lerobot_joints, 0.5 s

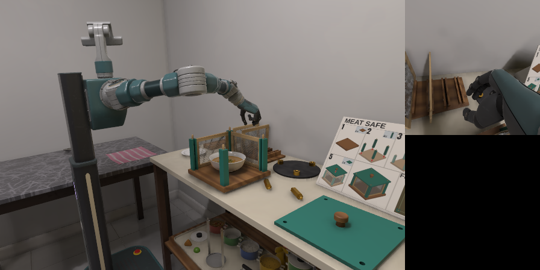R joints 109 63 -116 96 62 -53 87, 642 -320 215, 20 25 -95, 81 -59 2, 24, tips 15 27 124, 24 66 125, 7 67 126, -10 41 66, -22 39 59. Torso joints 698. Base. Camera -255 -1238 476, 54 81 -24, 82 -56 -5
{"j1.pos": 108.9, "j2.pos": 62.8, "j3.pos": -115.7, "j4.pos": 96.0, "j5.pos": 62.3, "j6.pos": -53.3, "j7.pos": 87.5, "grip.pos": 25, "thumb_x.pos": 14.9, "thumb_y.pos": 27.3, "thumb_z.pos": 124.2, "index_x.pos": 24.3, "index_y.pos": 66.4, "index_z.pos": 125.4, "middle_x.pos": 6.7, "middle_y.pos": 66.6, "middle_z.pos": 125.6, "ring_x.pos": -9.7, "ring_y.pos": 40.6, "ring_z.pos": 65.9, "little_x.pos": -21.8, "little_y.pos": 39.4, "little_z.pos": 59.0, "t1.pos": 697.8, "forward.pos": 0.0, "left.pos": 0.0, "turn_left.pos": 0.0}

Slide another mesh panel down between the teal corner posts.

{"j1.pos": 105.8, "j2.pos": 47.8, "j3.pos": -115.0, "j4.pos": 86.5, "j5.pos": 59.5, "j6.pos": -66.8, "j7.pos": 111.2, "grip.pos": 26, "thumb_x.pos": 15.0, "thumb_y.pos": 26.8, "thumb_z.pos": 124.1, "index_x.pos": 24.2, "index_y.pos": 66.0, "index_z.pos": 125.3, "middle_x.pos": 6.6, "middle_y.pos": 66.2, "middle_z.pos": 125.5, "ring_x.pos": -9.7, "ring_y.pos": 40.6, "ring_z.pos": 65.8, "little_x.pos": -20.8, "little_y.pos": 39.4, "little_z.pos": 59.5, "t1.pos": 697.7, "forward.pos": 0.0, "left.pos": 0.0, "turn_left.pos": 0.0}
